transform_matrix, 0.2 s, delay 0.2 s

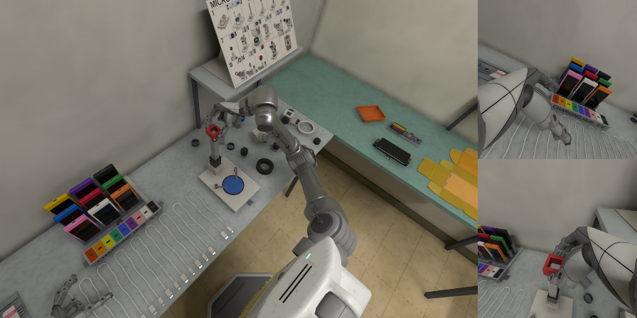R 612 -272 301, 6 53 -85, 100 -4 4, 37, tips 14 24 134, 26 76 136, 7 77 135, -11 46 60. L 500 334 149, 39 -78 -50, -90 -44 0, 104, tips 9 10 133, 26 -112 135, 7 -113 135, -11 -44 71. Base. Camera 168 115 995, 35 -43 -83, -71 -70 7
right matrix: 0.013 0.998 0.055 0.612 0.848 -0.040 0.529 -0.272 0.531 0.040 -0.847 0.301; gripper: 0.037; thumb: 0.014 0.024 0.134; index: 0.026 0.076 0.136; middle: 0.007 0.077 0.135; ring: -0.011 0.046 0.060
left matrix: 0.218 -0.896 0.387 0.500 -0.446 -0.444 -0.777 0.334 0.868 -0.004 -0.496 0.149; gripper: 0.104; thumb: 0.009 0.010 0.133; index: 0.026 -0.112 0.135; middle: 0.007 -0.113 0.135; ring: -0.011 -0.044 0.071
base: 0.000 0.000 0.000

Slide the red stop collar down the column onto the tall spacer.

right matrix: 0.006 1.000 0.013 0.608 0.844 -0.012 0.536 -0.271 0.536 0.008 -0.844 0.292; gripper: 0.022; thumb: 0.014 0.044 0.129; index: 0.024 0.066 0.133; middle: 0.007 0.067 0.132
left matrix: 0.217 -0.896 0.387 0.499 -0.446 -0.444 -0.777 0.334 0.868 -0.004 -0.496 0.149; middle: 0.007 -0.112 0.135
